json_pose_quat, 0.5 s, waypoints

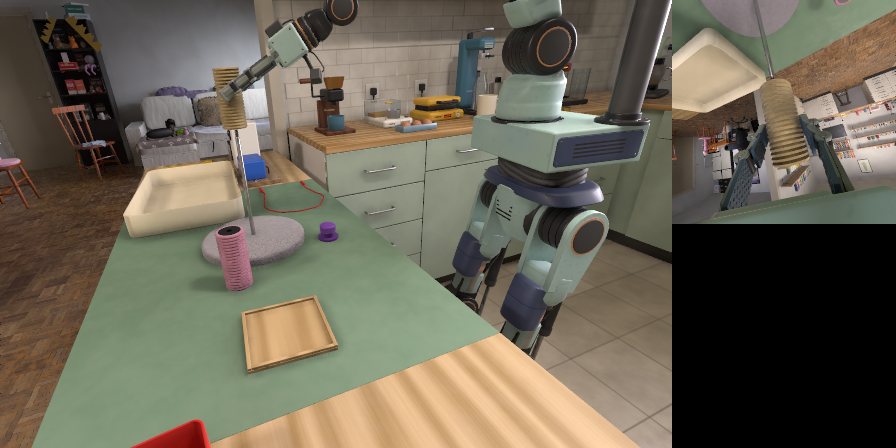R 680 -111 372, 85 -14 -51, 16 99 -1, 54. Base. Camera 627 731 409, -17 -90 -41, -98 21 -5
{"arm": {"position": [0.680, -0.111, 0.372], "rotation": [0.493, 0.068, 0.866, -0.042], "gripper": 0.054}, "base": [0.000, 0.000, 0.000]}

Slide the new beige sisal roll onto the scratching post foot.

{"arm": {"position": [0.678, -0.112, 0.179], "gripper": 0.040}}
